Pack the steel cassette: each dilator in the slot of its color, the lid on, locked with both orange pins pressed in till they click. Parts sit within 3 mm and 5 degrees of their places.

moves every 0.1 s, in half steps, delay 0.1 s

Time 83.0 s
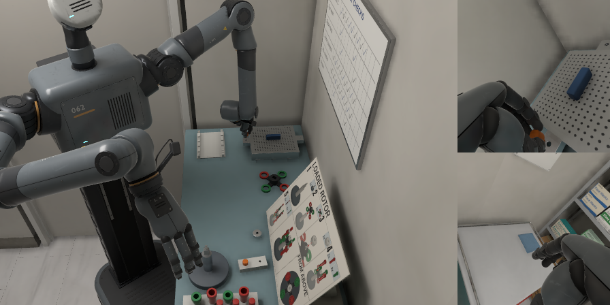C543 R469682375500600501558500419096t517487622i529606624m506607625r482607621e367655389 L511779579502600504460505409007t516464623i525440624m506441624r487458557e502647567

L500504498500498498500
L502508498
L502510498
L500510498
L498510500
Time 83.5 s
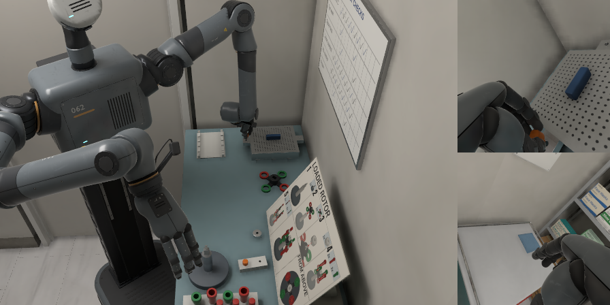C543 R469682375500600501558500419096t517487622i529606623m506607625r482607621e367655389 L512781578502600505461505408007t516464623i525440624m506441624r487458557e502649567

L498510500
L500512500
L500512500
L500512498
L500514498
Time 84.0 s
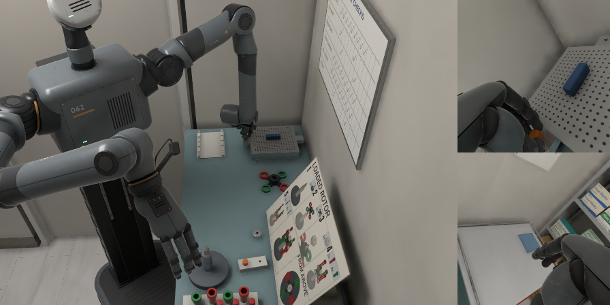C543 R469682375500600501558500419096t517487622i529606623m506607625r482607621e367654389 L511783579503600505461506408007t516464623i525440624m506440624r487458557e503652567

L500516498
L500516498
L500518498
L500522498
L500524498
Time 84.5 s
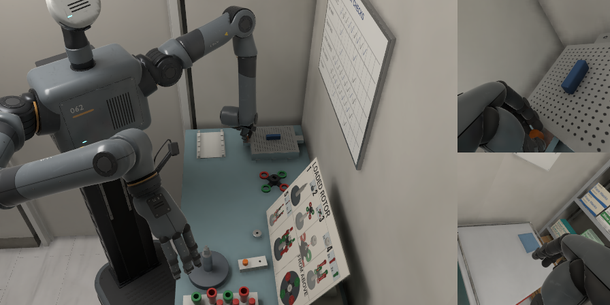C543 R468682374500600501558500419096t517487622i529606624m506607625r482607621e367654389 L511785579503600505461506408007t516465623i525440624m506441624r487458557e504654567

L500524498
R506500503 L502502500
hold
hold
hold
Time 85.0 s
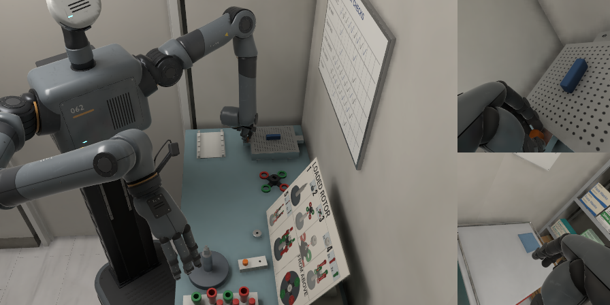C543 R469683375500600501558500419096t517487622i529606623m506607625r482607621e367655389 L511786579502600505461505408007t516464623i525440624m506440624r487458557e504654567

hold
hold
L500500498
L500498498
hold
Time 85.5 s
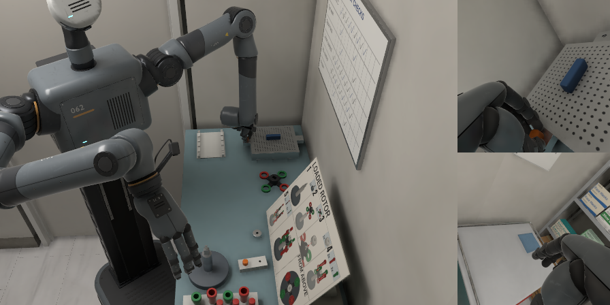C543 R469682375500600501558500419096t517487622i529606623m506607625r482607621e367655389 L511785579502600505461505408007t516464623i525440624m506440624r487458557e504654567

hold
hold
L498498498
L496498499
L492498499
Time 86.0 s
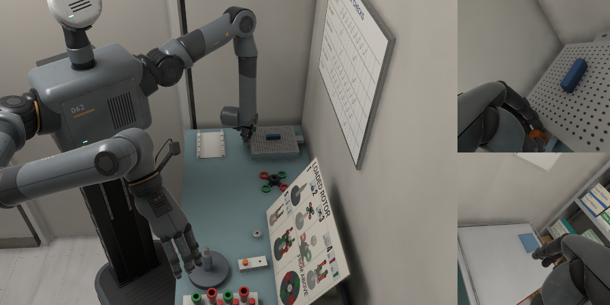C543 R469682375500600501558500419096t517487622i529606623m506607625r482607621e367655389 L511785579502600505461505408007t516464623i525440624m506440624r487458557e504654567

L488498498
L484498497
L482498499
L478498498
L476498498
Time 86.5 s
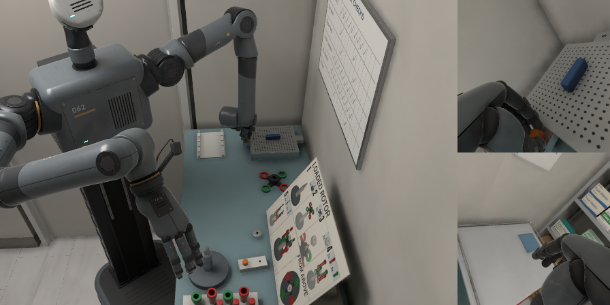C543 R469683375500600501558500419096t517487622i529606624m506607625r482607621e367655389 L510785578503600505460505408007t517464623i525439625m506440624r487458557e504654567

L476498500
L478498500
L478498500
L478498500
L478498500
